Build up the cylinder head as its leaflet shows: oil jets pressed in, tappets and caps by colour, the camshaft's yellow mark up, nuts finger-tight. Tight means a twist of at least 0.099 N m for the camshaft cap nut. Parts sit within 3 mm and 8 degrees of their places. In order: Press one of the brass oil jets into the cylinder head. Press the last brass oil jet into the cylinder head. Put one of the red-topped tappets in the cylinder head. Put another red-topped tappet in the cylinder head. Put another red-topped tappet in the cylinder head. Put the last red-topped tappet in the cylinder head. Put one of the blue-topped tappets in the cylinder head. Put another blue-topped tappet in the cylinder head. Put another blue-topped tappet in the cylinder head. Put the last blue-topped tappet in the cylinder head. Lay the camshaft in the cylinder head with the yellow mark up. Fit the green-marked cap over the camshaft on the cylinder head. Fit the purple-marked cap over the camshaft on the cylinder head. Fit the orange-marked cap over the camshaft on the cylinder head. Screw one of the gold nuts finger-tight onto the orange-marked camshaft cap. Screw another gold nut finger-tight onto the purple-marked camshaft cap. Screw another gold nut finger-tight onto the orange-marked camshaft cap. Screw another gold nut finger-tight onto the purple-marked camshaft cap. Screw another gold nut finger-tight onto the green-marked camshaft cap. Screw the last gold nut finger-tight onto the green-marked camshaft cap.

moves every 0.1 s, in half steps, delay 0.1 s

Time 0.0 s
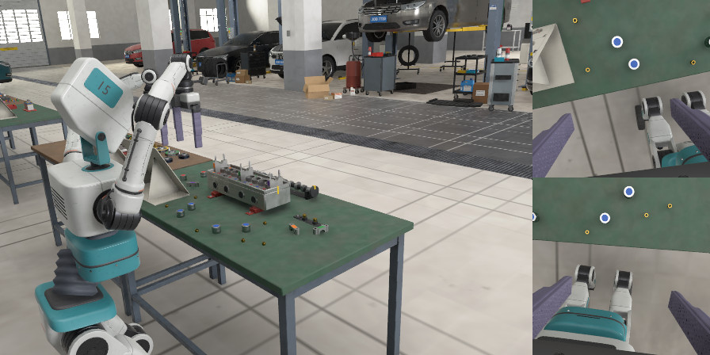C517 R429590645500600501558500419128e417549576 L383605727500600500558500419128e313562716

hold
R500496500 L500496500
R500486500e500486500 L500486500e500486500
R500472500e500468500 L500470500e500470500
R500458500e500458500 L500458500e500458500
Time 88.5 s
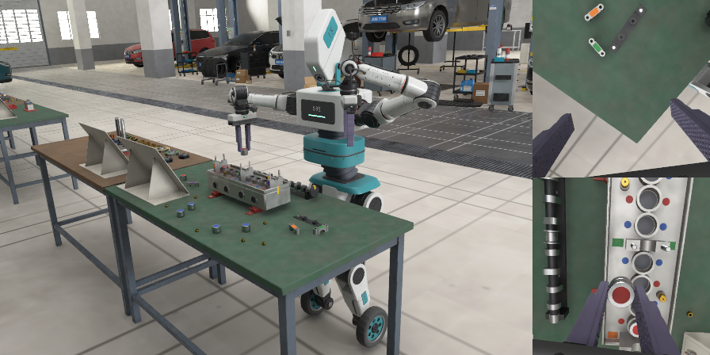C517 R472633777499600500419500442033e457581849 L572603678500600500508500600128e642562676

R542500407498494500500e492482400
R541506409498494500500e500486399
R536524418498494500500
R530544434498494500500
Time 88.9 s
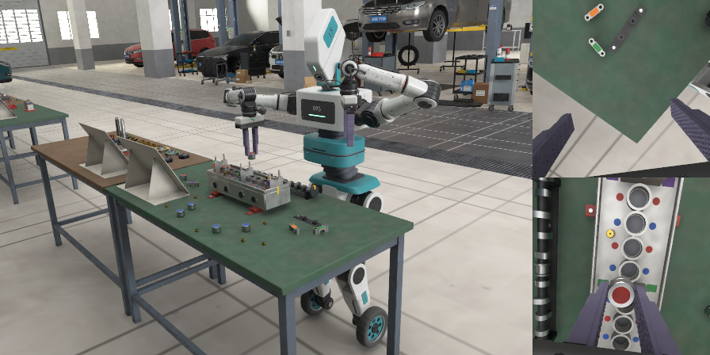C517 R479634759499600500421500439033e456578827 L572603678500600500508500600128e642562676

R518564460498496500500
R507572483498496500500
R501560496
R500538502
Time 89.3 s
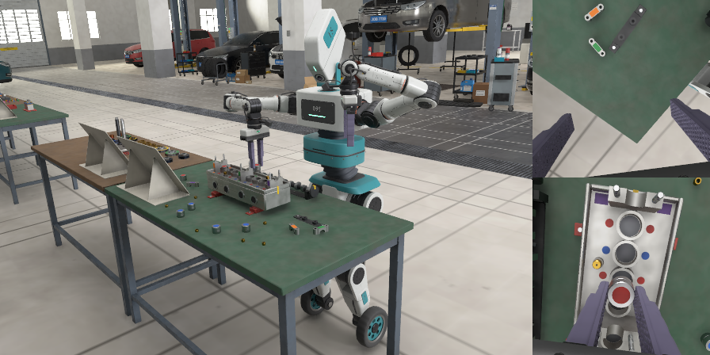C517 R483649751500600500423500436033e456585821 L572603678500600500508500600128e642562676

R500518502
hold
hold
hold
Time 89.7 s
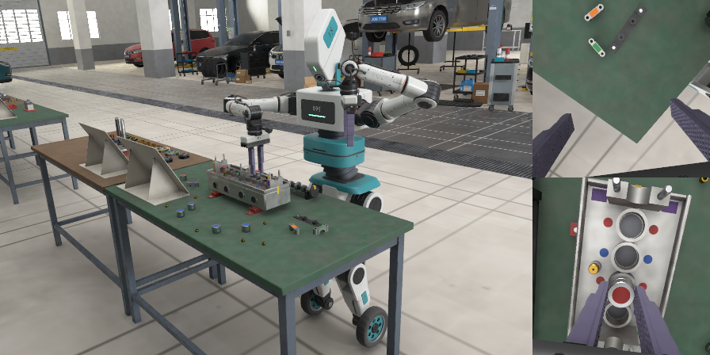C517 R483652751500600499423499436033e456586822 L572603678500600500508500600128e642562676

hold
R498500502502502500500
R496502501
R496506499
R498508500
R500510500
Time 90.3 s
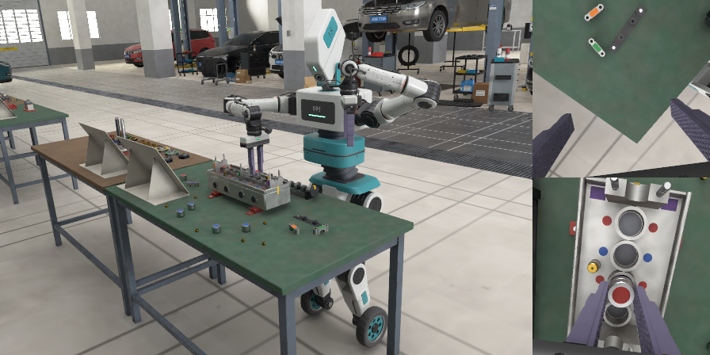C517 R482652752500600500423500437033e456587822 L572603678500600500508500600128e642562676

R500510500
R500510500
R500510500
R500510500
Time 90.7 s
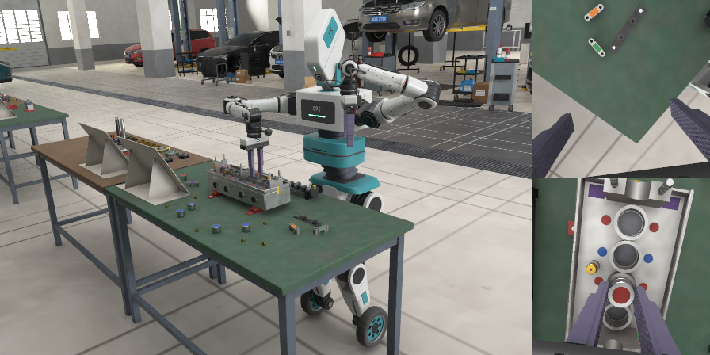C517 R482655752500600500423500437033e456588822 L572603678500600500508500600128e642562676

R500510500
R500510500
R500510500
R500508500
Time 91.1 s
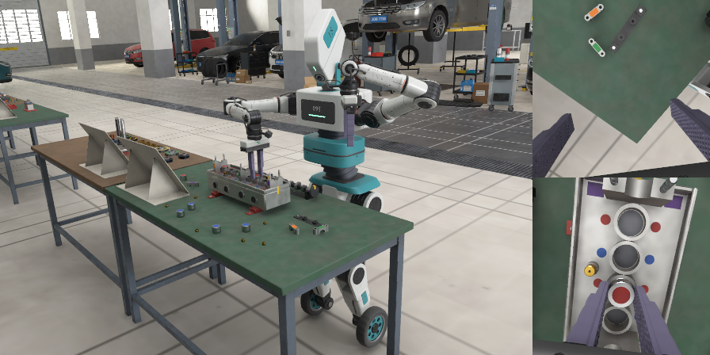C517 R482657752500600500423500437033e456589822 L572603678500600500508500600128e642562676

R500508500
R500510500e500500500
R500512500e500498500
R500500500e500502500
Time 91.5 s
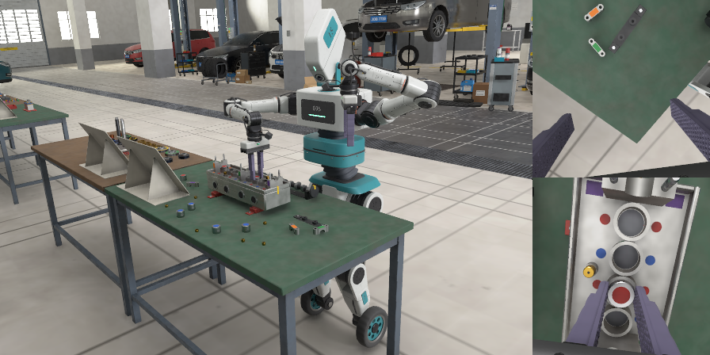C517 R482658752499600500423500437033e456589822 L572603679500600500508500600128e642562676

hold
hold
hold
hold
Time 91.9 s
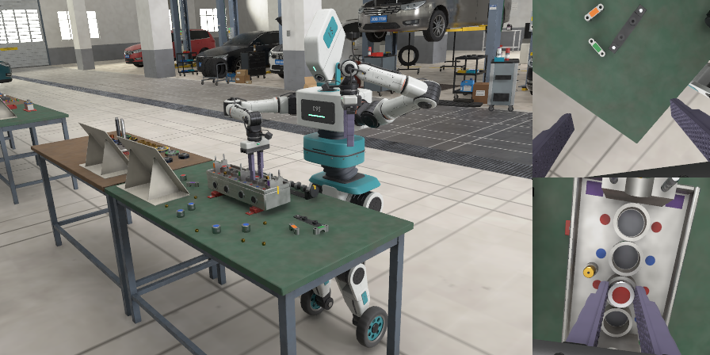C517 R482658752500600500423500437033e456589822 L572603678500600500508500600128e642562676

hold
R500500500500500500512
hold
hold
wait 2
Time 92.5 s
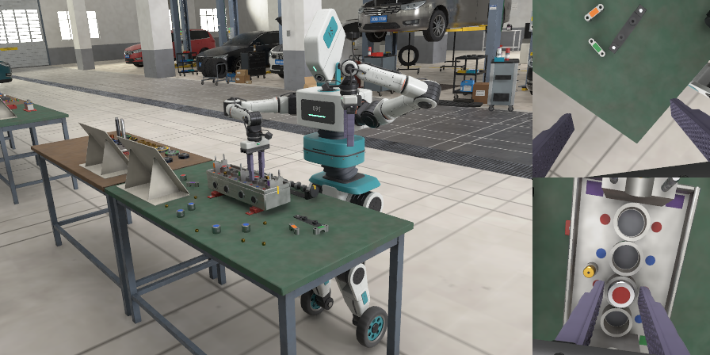C517 R482658752500600500423500437045e456589822 L572603678500600500508500600128e642562676

hold
R500496500
R500478500
R498456502500502500500
R493430505500508498500
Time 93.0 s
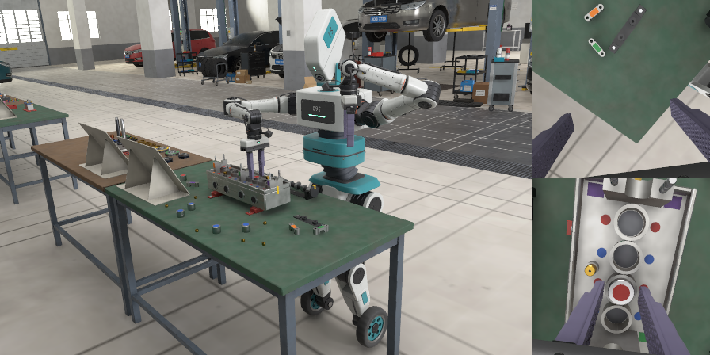C517 R482653752500600500422500437045e456587822 L572603678500600500508500600128e642562676

R484416516500516498500
R464430537498526498500
R443458557496536497503
R430482567496538497500e499496591
